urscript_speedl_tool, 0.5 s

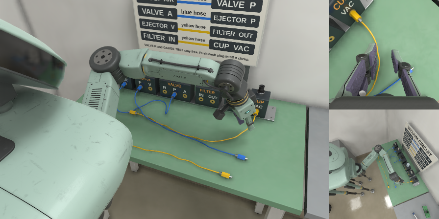R 238 602 627, 37 90 23, 35 9 -93, 28. Base. Camera 699, -4 65 76, 100 6 0

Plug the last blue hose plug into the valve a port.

speedl(in_tool([-0.079, 0.058, -0.042, -0.06, -0.03, 0.72]), a=5)
rq_move(194)
set_base([0.000, 0.000, 0.000])
